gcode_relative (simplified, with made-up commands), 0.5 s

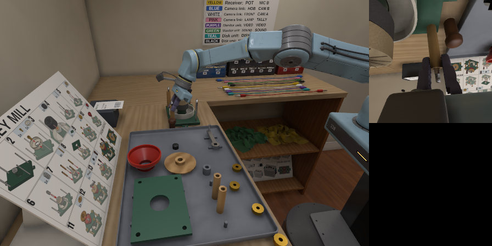R 829 -41 86, 43 21 -88, -45 89 0, 18. Camera 710 713 451, 8 -86 -50, -100 -9 0

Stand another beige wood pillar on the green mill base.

G91 G1 X0.5 Y-1.4 Z4.7 A0.0 B0.0 C0.0 S26.9
